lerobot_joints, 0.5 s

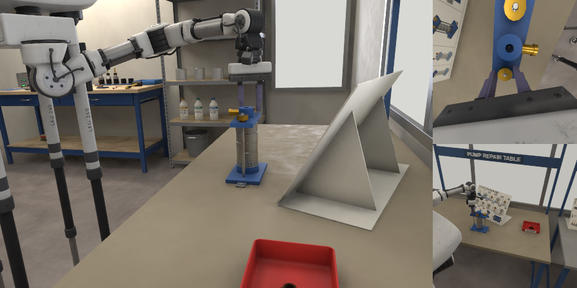R joints -73 108 92 82 -108 -91 -140, 737 290 181, 0 -1 -100, -76 -65 0, 36. Torso joints 650. Base. Camera 1200 -474 322, -59 76 -26, 80 60 -5
{"j1.pos": -72.8, "j2.pos": 107.6, "j3.pos": 91.6, "j4.pos": 82.2, "j5.pos": -108.1, "j6.pos": -90.5, "j7.pos": -140.2, "grip.pos": 33, "t1.pos": 649.7, "forward.pos": 0.0, "left.pos": 0.0, "turn_left.pos": 0.0}

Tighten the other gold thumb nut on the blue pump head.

{"j1.pos": -72.8, "j2.pos": 107.5, "j3.pos": 91.4, "j4.pos": 82.2, "j5.pos": -108.0, "j6.pos": -90.7, "j7.pos": -139.2, "grip.pos": 17, "t1.pos": 649.7, "forward.pos": -0.1, "left.pos": 0.1, "turn_left.pos": 0.0}
